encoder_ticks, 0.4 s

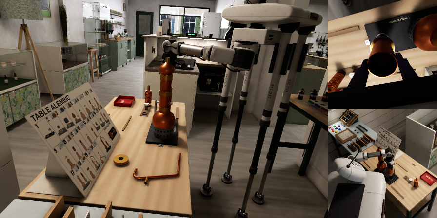R joints -32 96 85 113 82 92 145, 653 -187 211, 0 0 -100, 71 70 0, 55. Torso joints 672. Base. Camera 1415 631 511, -63 -69 -35, -75 66 6
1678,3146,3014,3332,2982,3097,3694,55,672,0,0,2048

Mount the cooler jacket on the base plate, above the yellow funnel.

1678,3146,3014,3332,2982,3098,3694,73,672,0,0,2048
